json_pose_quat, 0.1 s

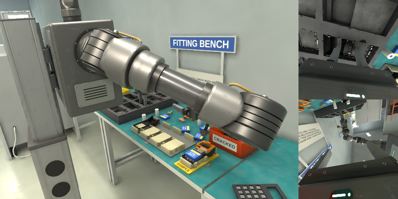R 440 -115 214, 0 100 0, -100 0 0, 110. L 482 410 55, 0 0 -100, 12 -99 0, 43. Base. Camera -94 -799 553, 43 84 -34, 87 -48 -8
{"right": {"position": [0.440, -0.115, 0.214], "rotation": [0.499, -0.501, 0.500, 0.499], "gripper": 0.110}, "left": {"position": [0.482, 0.410, 0.055], "rotation": [0.001, -0.998, -0.058, 0.000], "gripper": 0.043}, "base": [0.000, 0.000, 0.000]}

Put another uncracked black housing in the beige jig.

{"left": {"position": [0.483, 0.411, 0.052], "rotation": [0.001, -0.998, -0.058, -0.001], "gripper": 0.020}}
